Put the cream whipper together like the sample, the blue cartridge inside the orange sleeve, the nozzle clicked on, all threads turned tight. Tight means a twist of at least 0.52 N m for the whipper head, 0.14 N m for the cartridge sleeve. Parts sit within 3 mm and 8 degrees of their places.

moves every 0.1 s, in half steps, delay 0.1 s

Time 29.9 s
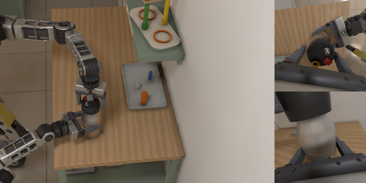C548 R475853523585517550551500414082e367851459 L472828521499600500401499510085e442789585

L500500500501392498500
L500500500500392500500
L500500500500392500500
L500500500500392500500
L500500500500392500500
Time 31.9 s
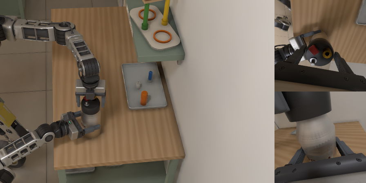C548 R475853523585517550551500414082e367852459 L472828521500600500600500502085e442790585

L500500500500500500460
L503500500498500499490
L500500500498502499490
L501500498500530497490
L501500498501572498500
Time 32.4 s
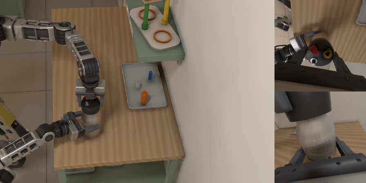C548 R475853523585517550551499414082e367852459 L472828521500600500600500499075e442790585

L503500500500596500500
L502500501498602499500
L500500500498604499500
L501500498498604499500
L501500498500604500500
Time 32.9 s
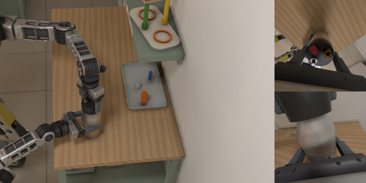C548 R475853523585517550551500414082e367852459 L472828521500600500562500421075e442789585

L500500500500604500500
L500500500498604499500
L500500500500604500500
L500500500500596500500
L500500500500584500500
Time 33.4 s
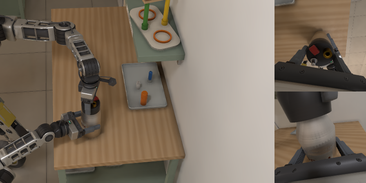C548 R475853523585517550551500414082e367852459 L472829521500600500471500404075e442789585

L500500500500566500500
L500500500500554500500
L500500500500544500500
L500500500500534500500
L500500500500524500500
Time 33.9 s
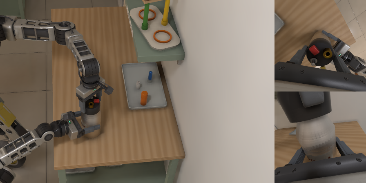C548 R476853523586517548549500413082e367853460 L472829521500600500430500429075e442789585

hold
hold
L500500500500506500510
hold
hold
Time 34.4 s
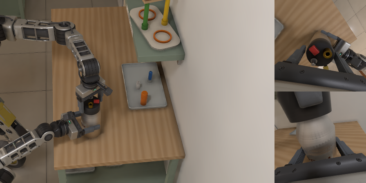C548 R475853523585517549550500413082e367853460 L472829521500600500425500433085e442789585

hold
L499476502
L500450503
L500428510e493450500
L502426524500496497500e492438519
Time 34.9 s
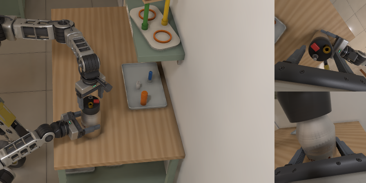C548 R475853523585517550551500414082e367851458 L472819522500600500424500435085e441783585

L508456557497488490500e499458570
L510496589493482485500
L513518605492480487500
L514524604492480487500
L515530599493480485500
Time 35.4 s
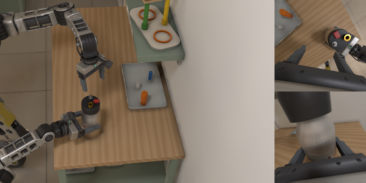C548 R475853523585517550551500414082e367851458 L474816541510599496434504425085e442780605

L519536597494480484500
L522548592493480485500
L526554587493480485500
L529560583493480485500
L532564579493480485500
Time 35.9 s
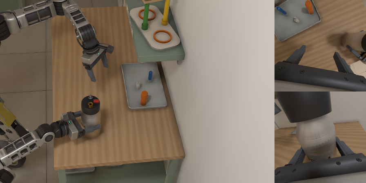C548 R475853523585517550551500414082e367851458 L480828567526596493450507414085e435788632

L536566577493478485500
L541562576493478485500
L555556571493478483500
L571546563491478481500
L587534550493476483500
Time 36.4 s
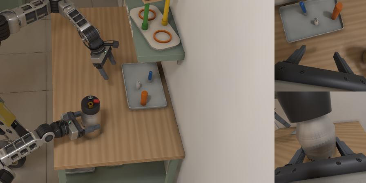C548 R475853523585517550551500414082e367851458 L492845587541591493470507405085e425796647

L600520540493476483500
L605508526493478483500
L606500520493480483500
L604496513494482484500
L593496510495484487500
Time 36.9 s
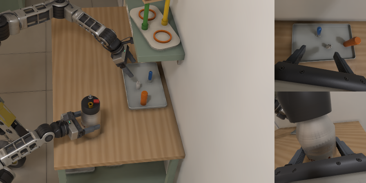C548 R475853523585517550551500414082e367851458 L522848597557582498492503400085e431801639

L571496507495488489500
L548496505496490492500
L524496500
L508498499
hold
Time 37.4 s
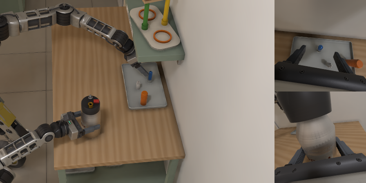C548 R475853523585517550551500414082e367851458 L533848598561579500500500400085e435802632

hold
L512516497500500500460
L524530498500500500460
L527540497500500500460
L523538499500498497490
L516536499
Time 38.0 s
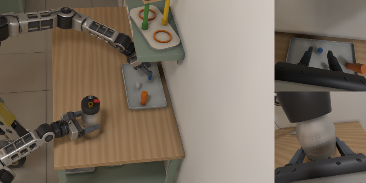C548 R475853523585517550551500414082e367851458 L537853598561579500500500400043e437804627

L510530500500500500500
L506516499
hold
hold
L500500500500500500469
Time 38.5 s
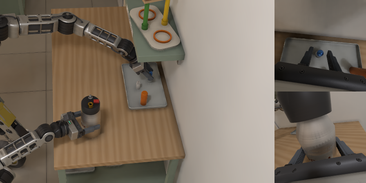C548 R475853523585517550551500414082e367851458 L539859597562579500500500400042e439807623

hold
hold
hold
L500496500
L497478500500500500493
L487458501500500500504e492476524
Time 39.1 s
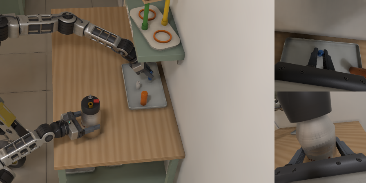C548 R475853523585517550551500414082e367851458 L539859597562579500500500400016e439807623

L456460500e481474553
L424474500e463480579
L404480503500500500490e454486585
L400480499e455484573
L409472479499498502504
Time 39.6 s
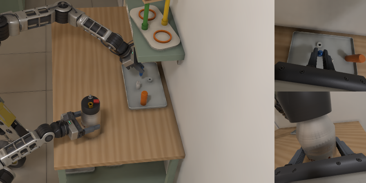C548 R475853523585517550551500414082e367851458 L522850597562578500500500400016e429801642

L422462454499494502500
L442454434502490501500
L456450421502490501500
L463448414500490500500
L463448414500488500500
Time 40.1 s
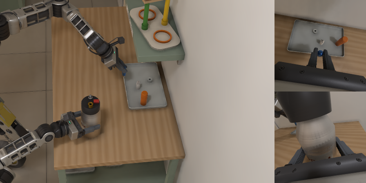C548 R475853523585517550551500414082e367851459 L505839582562578505507501400016e432797638

L465448416500488500500
L465448416500490500500e532470432
L465450416499490502500
L463448417500488500500
L463448417500488500500
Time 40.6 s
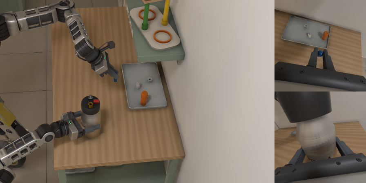C548 R475853523585517550551500414082e367852459 L496825559561579511517500402016e440790619

L463448417500490500500
L463450414500490500500
L463450414500490500500e497444412
L462452416500490500500e485426411
L459456416500488500500e474424410
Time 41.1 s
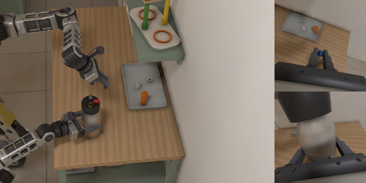C548 R475853523585517550551500414082e367851459 L487812539560579517526501404016e442782600

L457476420500490500500e469438413
L456492427498490499500e470462422
L462504446497492500500e477480439
L471508465499496502500e482484460
L486506482500498500500e488488482
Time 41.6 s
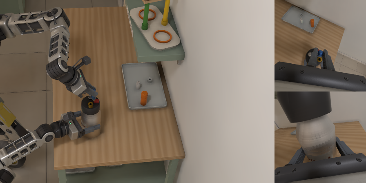C548 R475853523585517550551500414082e367851459 L476807519558579522536500407016e435768578

L495504494
hold
hold
L500502500
L500506500
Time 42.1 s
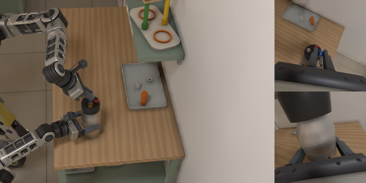C548 R475853523585517550551500414082e367851459 L474808516558579523537500407016e434767575

L500510500
L500512500
L500512500
L500510500
L500508500
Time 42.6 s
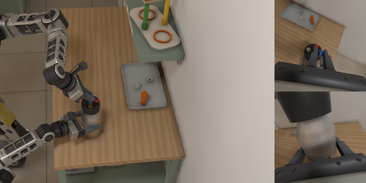C548 R475853523585517550551500414082e367851459 L474810516558579523536500407016e434768576

hold
hold
L500502500500500500536
hold
hold
hold
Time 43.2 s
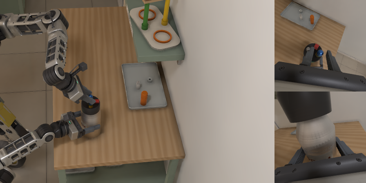C548 R475853523585517550551500414082e367851459 L474811516558578523536500407052e435768576

L500488500
L503464500
L505454513500502500500
L511466543500508503500
L521492570500514503500
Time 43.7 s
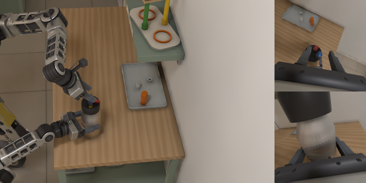C548 R475853523585517550551500414082e367851459 L474805517558578522536500407052e434766576

L525524585500518503500
L529550587500518503500
L530566581499518504500
L533576571499520504500
L536582560500520503500
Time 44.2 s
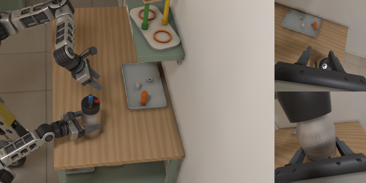C548 R475853523585517550551500414082e367851458 L481813538558580513521501402052e439769602

L538586554500518503500
L541586552500518503500
L549582552499520504500e494540557
L562572547498520503500e493534544
L577560540499520502500
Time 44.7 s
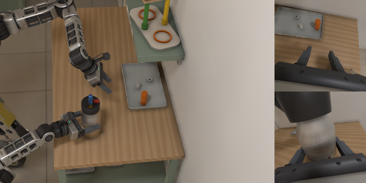C548 R475853523585517550551500414082e367851458 L492835553557582502503501400052e439782620

L590546533500522503500
L597532526500520503500
L596518517499518502500
L583508511499516502500
L561502507499510502500
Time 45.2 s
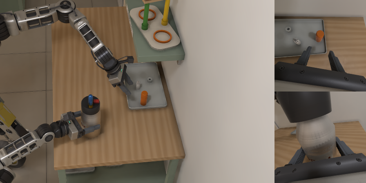C548 R475853523585517550551500414082e367851458 L518847563554584491483501402052e440791620

L538502502500506500500
L518500498
hold
hold
hold
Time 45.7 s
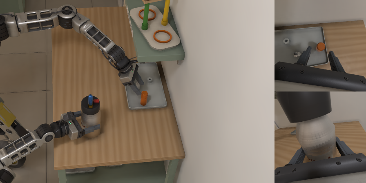C548 R475853523585517550551500414082e367851458 L525848563553584489478501402052e441792616

L510516497
L522534494499500502500
L524544490
L521542495
L515538496
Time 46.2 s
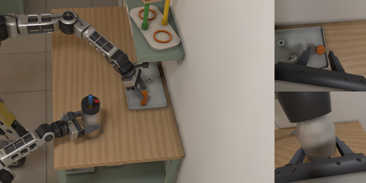C548 R475853523585517550551500414082e367851458 L529855562553584488478500402052e443796612

L510532497
L504518498
hold
hold
L502500501498500499470
hold
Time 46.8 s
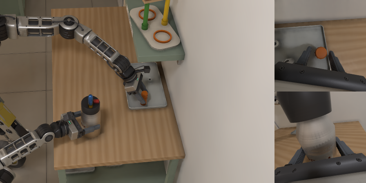C548 R475853523585517550551500414082e367851458 L531860562553584488478500402052e443800608

L500500500500500500500
hold
L496498499
L478490506500500500492
L455480512
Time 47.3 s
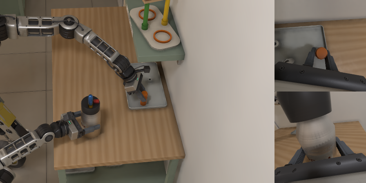C548 R475853523585517550551500414082e367851458 L530860562553584488478500402028e443799611

L431470517e482462573
L416464518
L407458517
L408450508500498503500
L428436483500490503500
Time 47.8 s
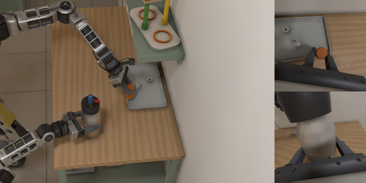C548 R475853523585517550551500414082e367852458 L512852565554584488478500402028e438792627

L450424457502482501500
L463418442500480500500
L468416438500480500500e514452443
L469416436500478500500e512448432
L469418436500478500500
